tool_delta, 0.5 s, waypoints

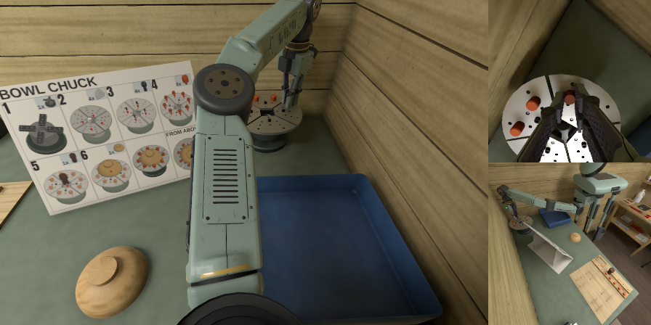R 139 351 632, 0 100 0, 60 0 -80, 16. Base. Head -2 45. Camera 1330, 0 71 71, 100 0 0

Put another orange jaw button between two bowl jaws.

R500500501500500500510 B500500500 E499500
